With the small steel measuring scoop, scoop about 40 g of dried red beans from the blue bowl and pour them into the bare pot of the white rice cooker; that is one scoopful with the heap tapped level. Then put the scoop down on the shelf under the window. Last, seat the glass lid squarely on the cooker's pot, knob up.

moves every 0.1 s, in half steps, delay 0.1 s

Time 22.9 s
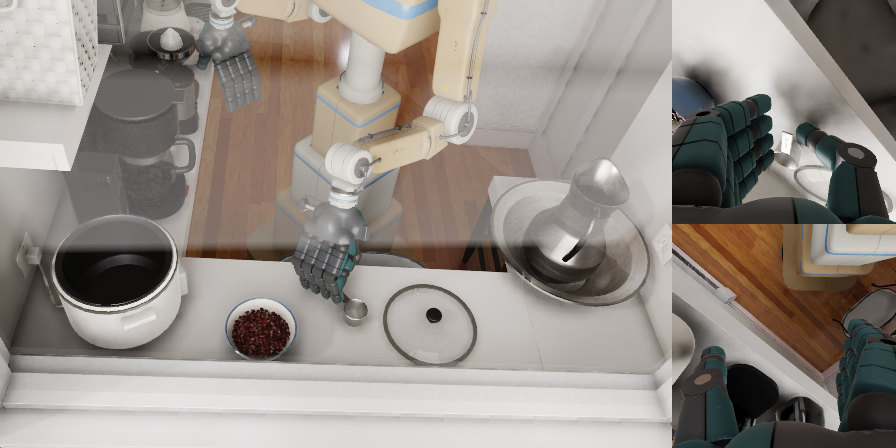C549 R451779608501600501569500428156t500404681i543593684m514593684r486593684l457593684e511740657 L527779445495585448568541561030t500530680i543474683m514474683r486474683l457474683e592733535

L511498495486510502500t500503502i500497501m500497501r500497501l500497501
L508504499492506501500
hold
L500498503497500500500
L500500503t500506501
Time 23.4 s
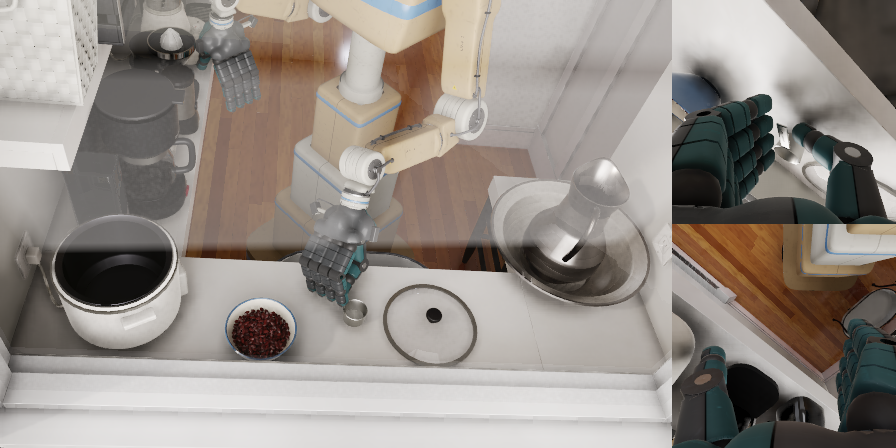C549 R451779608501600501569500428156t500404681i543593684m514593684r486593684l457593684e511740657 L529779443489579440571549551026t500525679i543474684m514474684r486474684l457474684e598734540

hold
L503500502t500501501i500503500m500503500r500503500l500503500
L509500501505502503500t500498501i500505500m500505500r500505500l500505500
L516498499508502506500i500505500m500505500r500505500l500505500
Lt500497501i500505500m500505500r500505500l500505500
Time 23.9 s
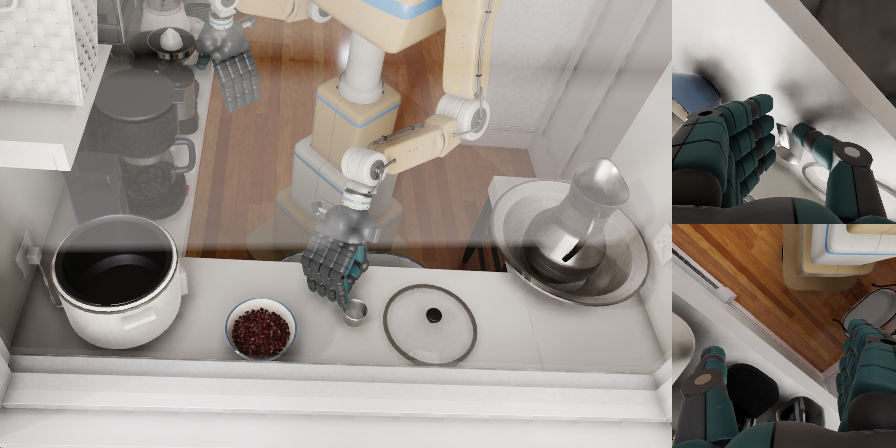C549 R451780608501600500569500428156t500404681i543593684m514593684r486593684l457593684e511740657 L530780443487580442571549551020t500524680i543478684m514478684r486478684l457478684e601733538

L506496502t500497501i500505500m500505500r500505500l500505500
L500496503t500497501i500505500m500505500r500505500l500505500
L499496502500500500500t500496501i500505500m500505500r500505500l500505500
Lt500495500i500505500m500505500r500505500l500505500
Lt500499500i500505500m500505500r500500499l500505500
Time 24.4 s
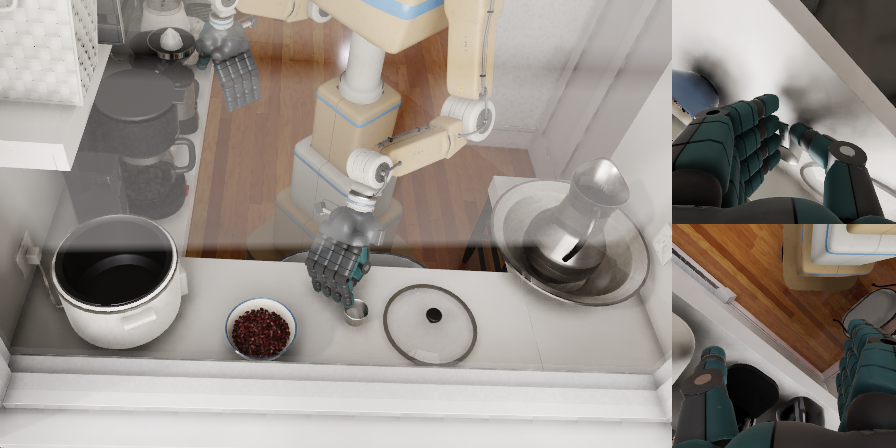C549 R451780608501600501569500428156t500404681i543593684m514593684r486593684l457593684e511740657 L531780442486581442570549552010t500520681i543484684m514484684r486484684l457484684e601733537

L502496504498500503500i500506500m500500499r500499500l500506500
L502496504494500508500t500500499i500506499l500506499
L502494504488500514500
L502494504485500518500m500499500
L504496505482500522500i500506500l500506500
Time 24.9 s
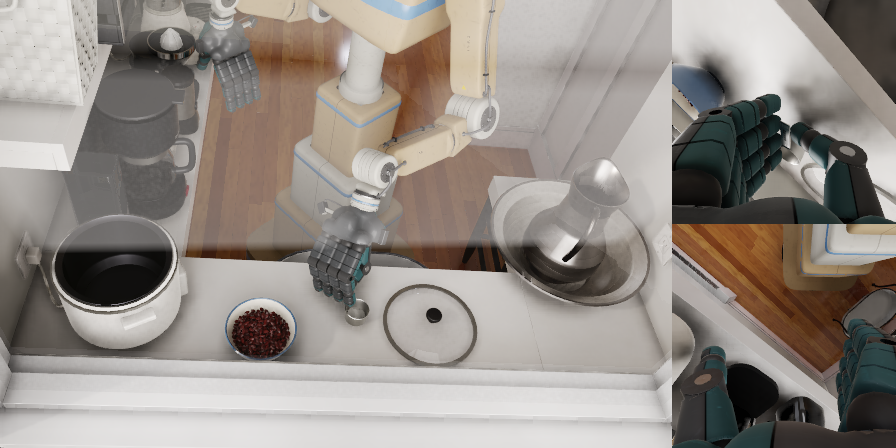C549 R451779608501600501569500428156t500404681i543593684m514593684r486593684l457593684e511740657 L531779442479574437565559548010t500522681i543486684m514486684r486486684l457486684e606733542

L502494504479500522500
L501494506481500521500
L501494506483500520500t500496499i500502499m500502499r500502499l500502499
L502496504487500515500t500487495i500506498m500506498r500506498l500506498
L502498504491500509500t500479491i500509496m500509496r500509496l500509496
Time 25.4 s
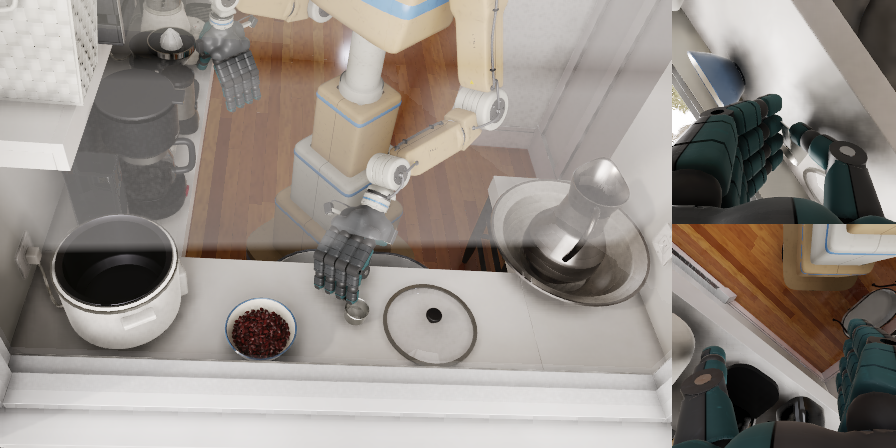C549 R451779608501600501569500428156t500404681i543593684m514593684r486593684l457593684e511740657 L531779443467560427553576538006t500520680i543488684m514488684r486488684l457488684e612734550

Lt500486494i500506497m500506497r500506497l500506497
Lt500491496i500504498r500505498l500504498
Lt500491496i500505498m500506498r500506498l500505498
Lt500488495i500506498m500507497r500507497l500506498
L500494503502500501500t500485493i500508497m500509496r500509496l500508497
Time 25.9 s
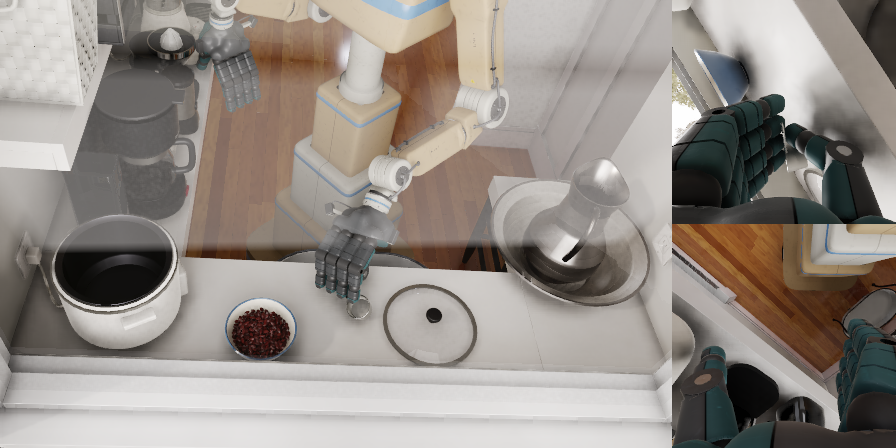C549 R451780608501600501569500428156t500404681i543593684m514593684r486593684l457593684e511740657 L531778443466557425552578535000t500513677i543491682m514491682r486491682l457491682e613734552

L499480502502498504500
L500464500505496506500t500484493i500508497m500510496r500510496l500508497
L498446499509494509500i500508497l500508497
L496436499510494510500t500485493
L497442500509494509500
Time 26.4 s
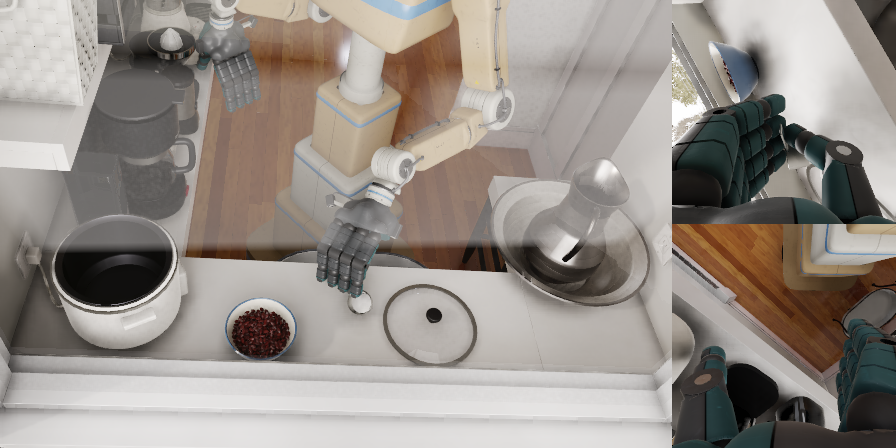C549 R451779608501600501569500428156t500404681i543593684m514593684r486593684l457593684e511740657 L531770442465559427546579541000t500512677i543492682m514492682r486492682l457492682e615733549

L498456499507496507500
L500476500
L499490502
hold
hold
L494490498502498504500
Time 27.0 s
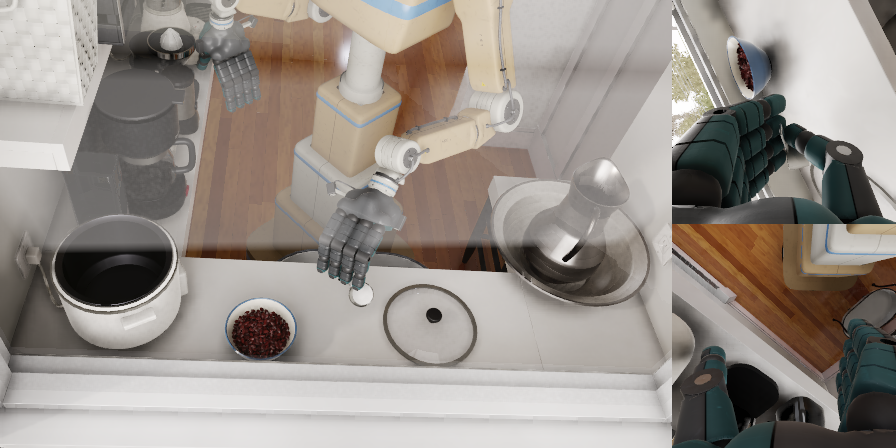C549 R451780608501600501569500428156t500404681i543593684m514593684r486593684l457593684e511740657 L531763442464560429542579546000t500512677i543492682m514492682r486492682l457492682e618730543

L487484494507494507500
L479474485514490512500
L471468479517486517500
L463462476519484521500
L461460475521484522500
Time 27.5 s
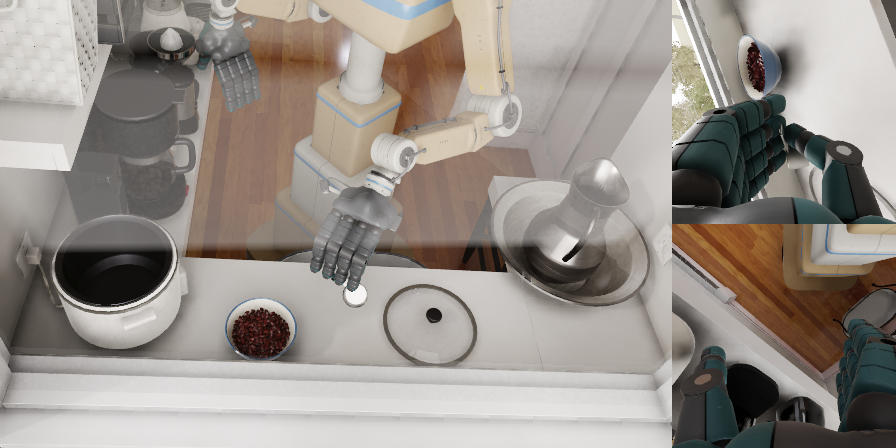C549 R451779608501600501569500428156t500404681i543593684m514593684r486593684l457593684e511740657 L525758438463564432528577558000t500512677i543492682m514492682r486492682l457492682e613728533

L462456473523484523500
L462454473523484523500
L464456475521484522500
L461458475521484522500t500486494m500510495
L462460473523484523500
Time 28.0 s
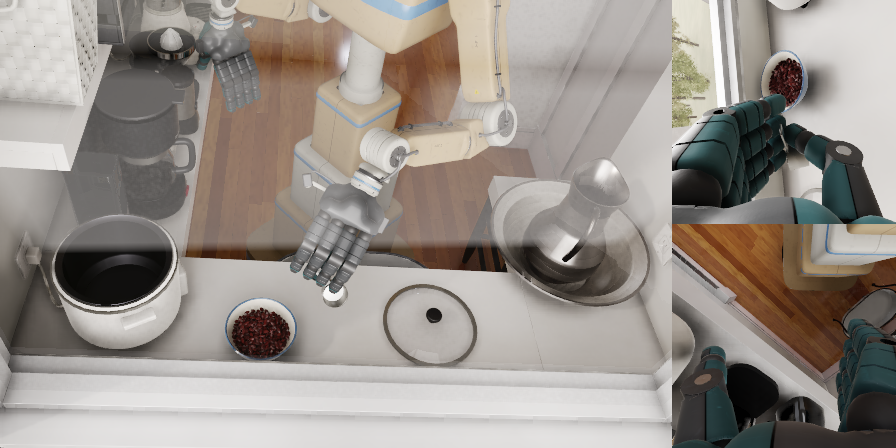C549 R451779608501600501569500428156t500404681i543593684m514593684r486593684l457593684e511740657 L516749431459569440504567574000t500512677i543492682m514492682r486492682l457492682e607722520

L462462473522484525500
L464466475520484524500
L464468475521484522500
L461474475521482522500
L461480475521482522500
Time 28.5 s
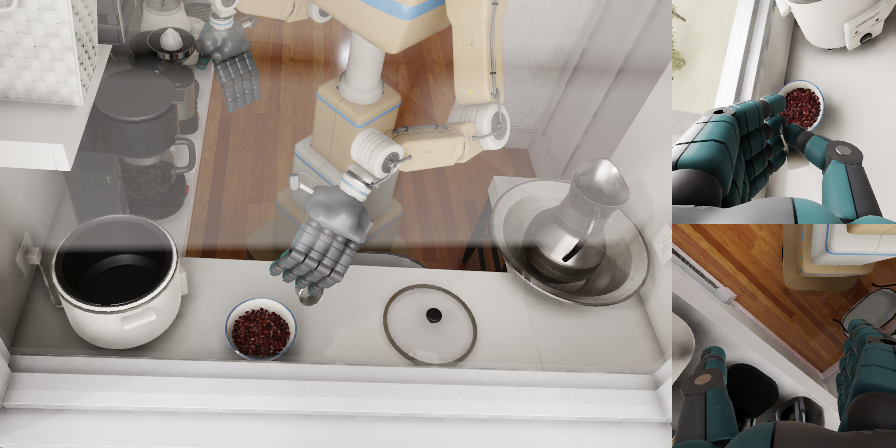C549 R451779608501600501569500428156t500404681i543593684m514593684r486593684l457593684e511740657 L504740422452571449476546586000t500512677i543492682m514492682r486492682l457492682e597714507

L463486476522484525500
L463492476522484525500
L464502475521484522500
L463508476521484522500m500511495r500510496
L466516479519484521500
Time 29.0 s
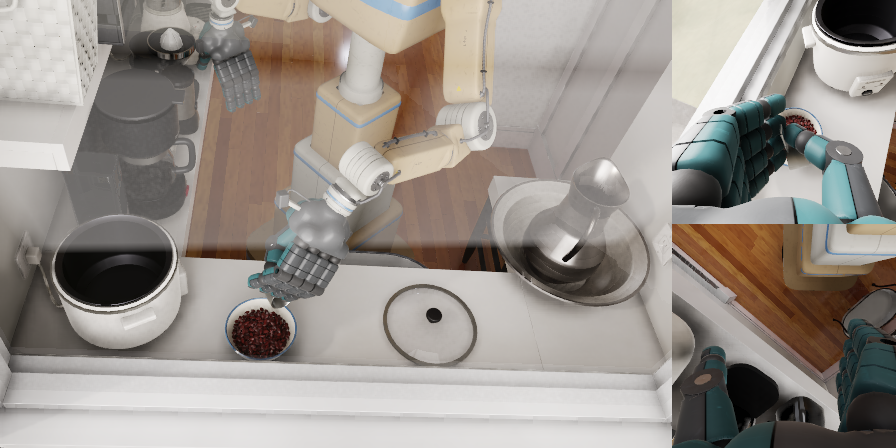C549 R451779608500600501569500428156t500404681i543593684m514593684r486593684l457593684e511740657 L495739415444570455457522588000t500512677i543492682m514492682r486492682l457492682e589711503

L469520481518484520500
L478518487511488515500
L486512492507492510500
L496504499
hold
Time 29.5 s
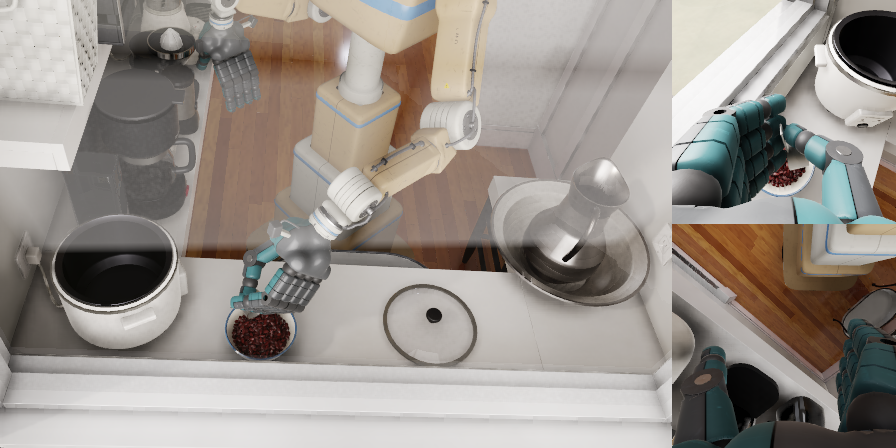C549 R451780608501600501569500428156t500404681i543593684m514593684r486593684l457593684e512740657 L487744409438567459445500583000t500512677i543492682m514492682r486492682l457492682e581709501

hold
hold
Lt500487495m500512494r500510495
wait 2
L501494506
hold
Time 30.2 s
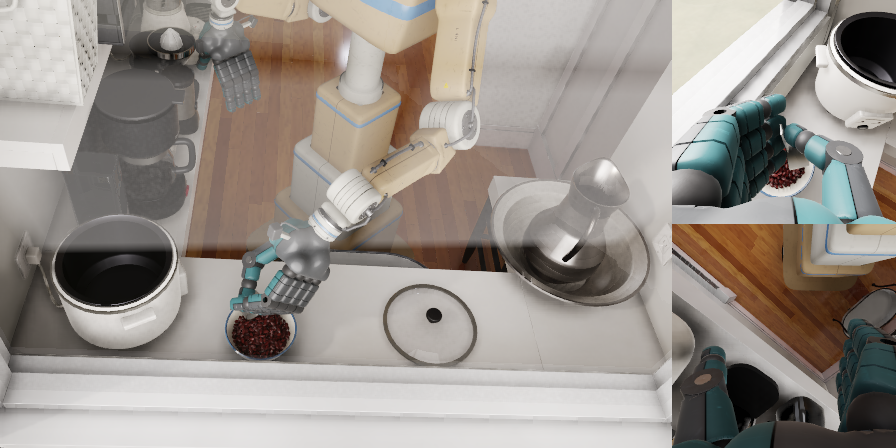C549 R451780608501600501569500428156t500404681i543593684m514593684r486593684l457593684e512740657 L487744409438567458444500583000t500513677i543492682m514492682r486492682l457492682e581709501

hold
L500494503
hold
L500500503502502504500
L503512502505504506500
L507526500510506510500
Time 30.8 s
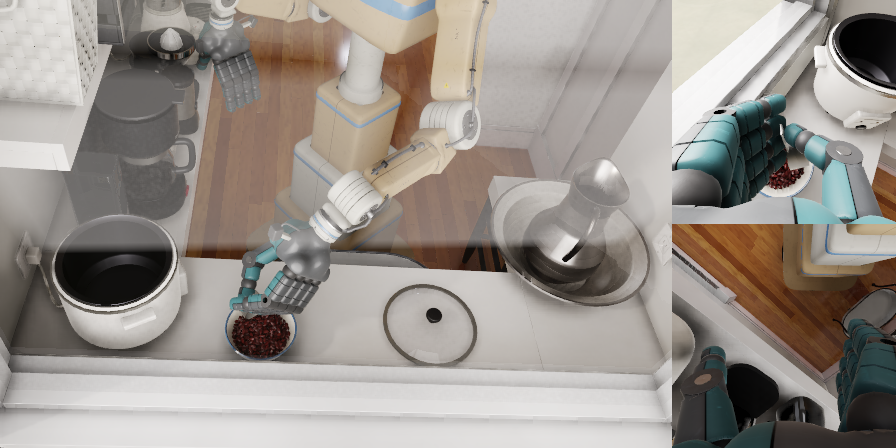C549 R451780608501600501569500428156t500404681i543593684m514593684r486593684l457593684e512740657 L487746409436566461445497584000t500513677i543492682m514492682r486492682l457492682e581709501

L507536497515508513500
L508540496517508514500
L510538497514506512500
L510534497507504507500
L508530496
